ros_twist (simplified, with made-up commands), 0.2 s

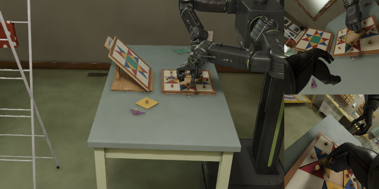R 326 79 41, 0 0 -100, 18 98 0, 6, tips 11 31 105, 20 49 105, 5 49 105, -9 34 53, -18 33 48. L 399 295 112, 0 0 -100, -64 77 0, 48, tips 12 -9 104, 20 -70 105, 6 -69 105, -9 -34 55, -19 -34 49. Base. Camera 540 1665 797, 3 -88 -48, -100 -4 0

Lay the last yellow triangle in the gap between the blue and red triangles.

right_twist: {linear: {x: -0.006, y: 0.000, z: -0.007}, angular: {x: 0.00, y: 0.00, z: -0.13}}
right_gripper: {position: 0.000}
right_thumb: {thumb_x: 0.000, thumb_y: 0.000, thumb_z: 0.000}
right_index: {index_x: 0.000, index_y: 0.000, index_z: 0.000}
right_middle: {middle_x: 0.000, middle_y: 0.000, middle_z: 0.000}
right_ring: {ring_x: 0.000, ring_y: 0.000, ring_z: 0.000}
right_little: {little_x: 0.000, little_y: 0.000, little_z: 0.000}
left_twist: {linear: {x: 0.000, y: 0.000, z: 0.000}, angular: {x: 0.00, y: 0.00, z: 0.00}}
left_gripper: {position: 0.048}
left_thumb: {thumb_x: 0.000, thumb_y: 0.000, thumb_z: 0.000}
left_index: {index_x: 0.000, index_y: 0.000, index_z: 0.000}
left_middle: {middle_x: 0.000, middle_y: 0.000, middle_z: 0.000}
left_ring: {ring_x: 0.000, ring_y: 0.000, ring_z: 0.000}
left_little: {little_x: 0.000, little_y: 0.000, little_z: 0.000}
cmd_vel: {linear: {x: 0.000, y: 0.000}, angular: {z: 0.00}}
